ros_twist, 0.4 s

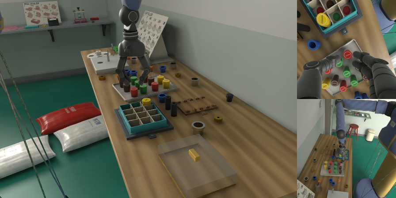R 587 -131 80, 0 0 -100, -65 76 0, 34, tips 0 -29 177, 15 28 179, -15 28 178. Camera 93 -931 460, 51 73 -45, 80 -59 -4

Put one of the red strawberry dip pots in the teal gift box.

twist: {linear: {x: 0.001, y: 0.005, z: -0.010}, angular: {x: -0.01, y: 0.01, z: 0.00}}
gripper: {position: 0.034}
thumb: {thumb_x: 0.000, thumb_y: 0.000, thumb_z: 0.000}
index: {index_x: 0.000, index_y: 0.000, index_z: 0.000}
middle: {middle_x: 0.000, middle_y: 0.000, middle_z: 0.000}
